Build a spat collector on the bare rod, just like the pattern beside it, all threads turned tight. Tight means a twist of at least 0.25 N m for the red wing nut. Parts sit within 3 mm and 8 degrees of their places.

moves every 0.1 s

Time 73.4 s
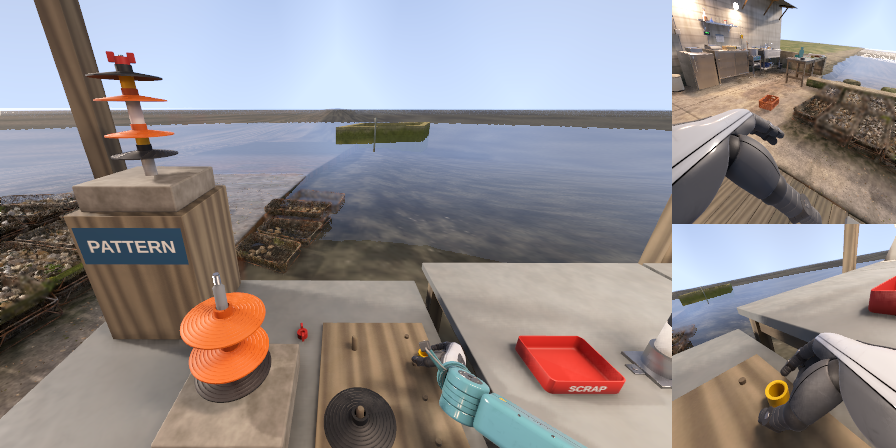C524 R557648381460563566586500551033t515513625i516580626m506544574e596607278 L378551269446570547566500575096t515512623i521394624m504394625e394494206 E484523

R500500500
hold
Rt500503500i500497500
Rt500509500i500492500
Rt500512500i500488500
Rt500512500i500488500
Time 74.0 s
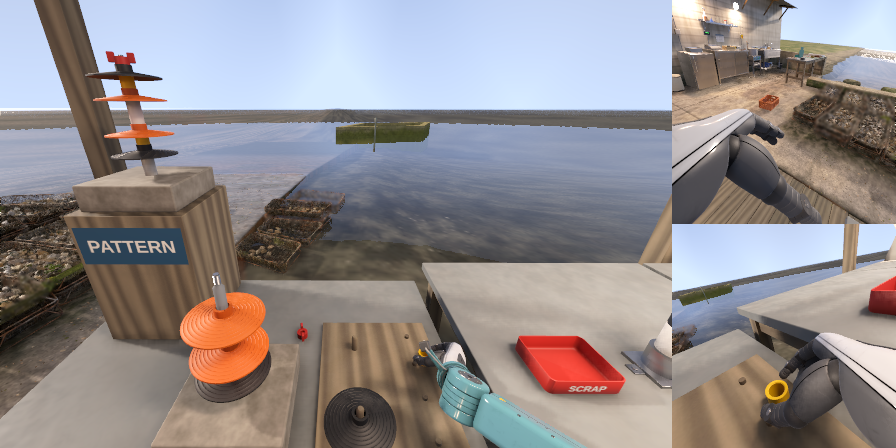C524 R557648381460563566586500551022t515521625i516573626m506544574e596607278 L378551269446570547566500575096t515512623i521394624m504394625e393494206 E484523

Rt500511500i500490500
Rt500502499i500497499m500500499
R500499500t500501499i500498499m500500498
R500494500m500500497
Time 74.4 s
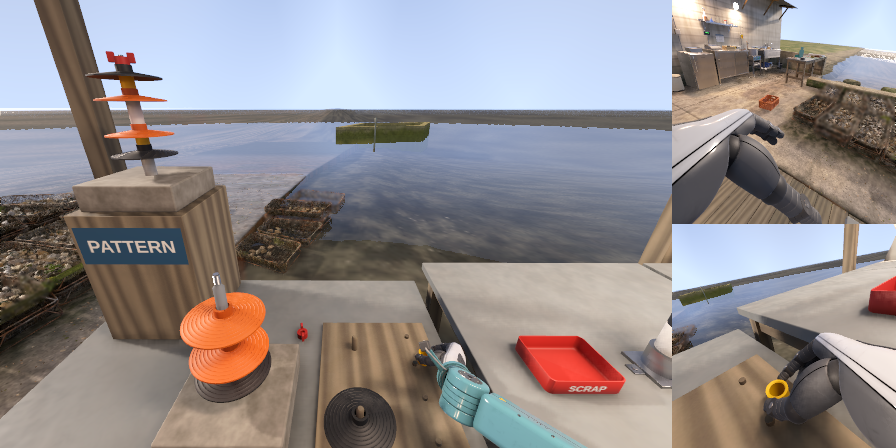C524 R557648381460563566586500551015t515525625i516567625m506544573e596607278 L378551269446570547566500575096t515512623i521394624m504394625e393494206 E484523

R500485500t500503499i500497499
R500471500e511489505
R500458500e514484508
R496450499500498500500e513483509
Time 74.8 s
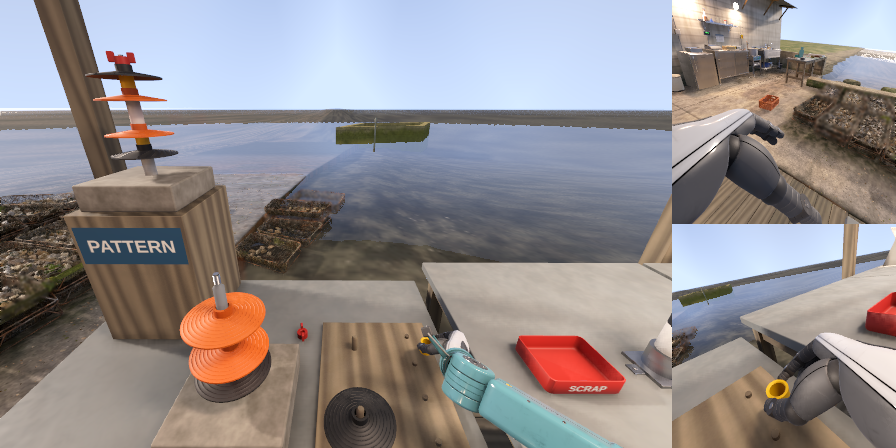C524 R557636381460563567586500551014t515526624i515567625m506544571e600603280 L378551268446570547566500575096t515512623i521394624m504394625e394494206 E484523

R489448498500495500500e511483509
R481450496500491500500e508484510
R472454494500487500500e505485511
R465460493500484500500e501487512
